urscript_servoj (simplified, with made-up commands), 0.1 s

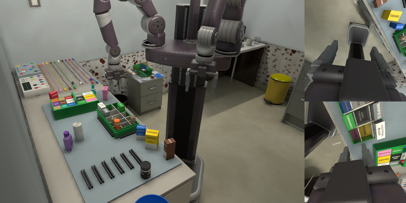R joints 49 31 38 124 -2 -13 -89, 207 -352 161, 1 0 -100, 67 -74 1, 36. L joints -18 10 26 121 0 23 18, 335 101 299, 0 0 -100, 0 -100 0, 94. Torso joints 871. Base. Camera 1185 134 718, -83 -24 -50, -28 96 2
right: servoj([0.8520, 0.5350, 0.6598, 2.1616, -0.0429, -0.2219, -1.5460])
right: rq_move(158)
left: servoj([-0.3098, 0.1825, 0.4481, 2.1074, 0.0008, 0.4054, 0.3086])
left: rq_move(0)
set_torso([0.871])
set_base([0.000, 0.000, 0.0000])

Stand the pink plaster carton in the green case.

right: servoj([1.1324, 0.5804, 0.6475, 2.0887, -0.0060, -0.1733, -1.6852])
left: servoj([-0.3101, 0.1824, 0.4480, 2.1075, -0.0014, 0.4048, 0.3113])
